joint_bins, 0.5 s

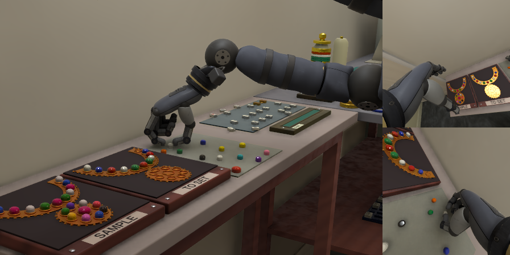R joints 50 40 -38 73 58 -64 -6, 672 -311 2, 0 0 -100, 93 36 0, 5, tips 17 33 106, 18 62 108, 6 43 74, -10 40 66, -21 39 59. L joints 108 11 -70 71 67 -99 55, 611 11 365, 0 0 -100, -100 0 0, 96, tips 15 12 123, 21 -106 124, 4 -106 125, -13 -107 122, -28 -104 102. Torso joints 665. Camera 264 829 360, 29 -92 -25, -95 -31 4

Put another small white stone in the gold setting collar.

127 128 128 129 128 128 128 1 128 130 128 129 122 128 128 128 128 128 128 128 128 128 128 128 128 128 128 128 128 128 255 128 128 128 128 128 128 128 128 128 128 128 128 128 128 128 128
